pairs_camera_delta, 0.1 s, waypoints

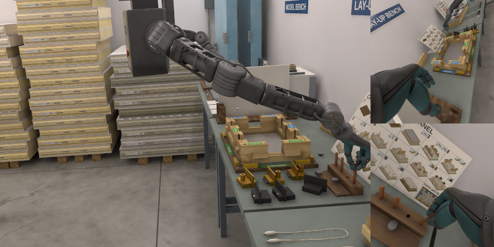R 592 147 1280, 7 95 31, 100 -8 3, 2, tips 15 38 124, 24 55 126, 6 53 125, -10 41 60. L 178 -281 2084, 6 95 30, -79 -14 60, 53, tips 15 -13 124, 23 -80 125, 6 -81 126, -10 -40 66. Base. Camera 657, -6 -95 -30

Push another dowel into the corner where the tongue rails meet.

R: position x=-17 y=-19 z=+6 rotation rx=-0.3 ry=-5.1 rz=-1.6 grip=-1 thumb thumb_x=+1 thumb_y=+5 thumb_z=-1 index index_x=-1 index_y=-4 index_z=-2 middle middle_x=+0 middle_y=-1 middle_z=+0 ring ring_x=+0 ring_y=+0 ring_z=+0 | L: position x=+1 y=+1 z=-1 grip=-1 thumb thumb_x=+0 thumb_y=+0 thumb_z=+0 index index_x=+0 index_y=+0 index_z=+0 middle middle_x=+0 middle_y=+0 middle_z=+0 ring ring_x=+0 ring_y=+0 ring_z=+0 | base forward=-1 left=+0 turn_left=+0.0
